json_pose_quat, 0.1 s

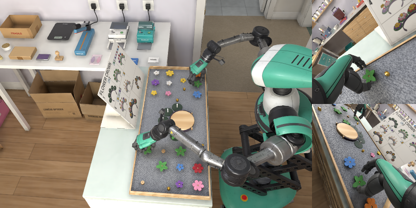R 435 -267 49, 0 1 -100, 82 57 1, 46, tips 15 16 125, 24 77 126, 6 77 125, -10 40 66, -21 39 60. L 683 194 45, 0 0 -100, -100 -8 0, 49, tips 15 -15 124, 24 -79 125, 6 -79 125, -10 -40 66, -21 -39 60. Base. Camera 515 883 1190, 10 -64 -76, -99 -9 -5
{"right": {"position": [0.435, -0.267, 0.049], "rotation": [0.000, 0.466, 0.885, 0.004], "gripper": 0.046, "thumb": [0.015, 0.016, 0.125], "index": [0.024, 0.077, 0.126], "middle": [0.006, 0.077, 0.125], "ring": [-0.010, 0.040, 0.066], "little": [-0.021, 0.039, 0.060]}, "left": {"position": [0.683, 0.194, 0.045], "rotation": [0.001, 0.735, -0.678, 0.000], "gripper": 0.049, "thumb": [0.015, -0.015, 0.124], "index": [0.024, -0.079, 0.125], "middle": [0.006, -0.079, 0.125], "ring": [-0.010, -0.040, 0.066], "little": [-0.021, -0.039, 0.060]}, "base": [0.000, 0.000, 0.000]}

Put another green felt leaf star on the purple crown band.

{"right": {"thumb": [0.015, 0.016, 0.124], "index": [0.023, 0.077, 0.126], "middle": [0.006, 0.078, 0.125]}, "left": {"position": [0.683, 0.193, 0.040], "rotation": [0.001, 0.737, -0.676, -0.006]}}
